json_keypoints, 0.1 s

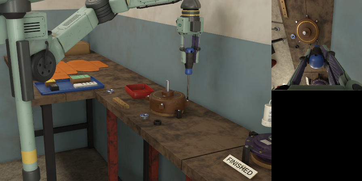R 692 -298 1018, -2 -2 -100, 92 -39 -1, 31. Base. Camera -400 -1068 1282, 69 66 -28, 69 -72 0
{"arm": {"points": [694.4, -295.8, 1137.6, 669.0, -287.8, 1017.9, 715.6, -307.8, 1017.4]}, "base": [0.0, 0.0, 0.000]}

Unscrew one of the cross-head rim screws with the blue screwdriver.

{"arm": {"points": [694.5, -296.0, 1136.6, 673.2, -290.1, 1016.8, 711.8, -305.8, 1016.4]}}
